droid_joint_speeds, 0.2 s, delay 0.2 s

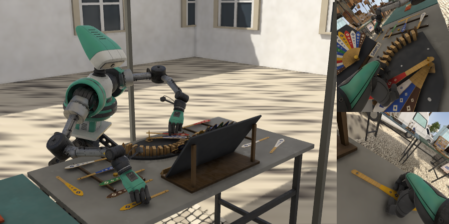R joints -8 54 35 89 49 -62 23, 440 -644 -4, 11 10 -99, 76 -64 2, 13, tips 17 27 106, 17 66 108, 6 43 74, -10 40 66, -21 39 59. L joints 106 34 -106 95 126 -50 -43, 454 -13 52, -15 -2 -99, 2 100 -2, 8, tips 18 -30 106, 18 -63 108, 6 -43 69, -10 -41 61, -21 -40 55. Torso joints 203. Base. Camera 778 -1952 757, -16 95 -28, 99 17 -1

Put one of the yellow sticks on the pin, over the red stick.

[0.00, 0.00, 0.00, 0.01, 0.00, 0.00, 0.00, 0.93, 0.000, 0.000, 0.000, 0.001, -0.007, -0.001, 0.000, 0.000, 0.000, 0.000, 0.000, 0.000, 0.000, 0.000, 0.000, -0.07, -0.02, -0.02, -0.02, -0.05, 0.03, -0.01, 0.95, 0.000, 0.000, 0.000, 0.000, 0.000, 0.000, 0.000, 0.000, 0.000, 0.000, 0.000, 0.000, 0.000, 0.000, 0.000, 0.000, 0.000, 0.000, 0.00]
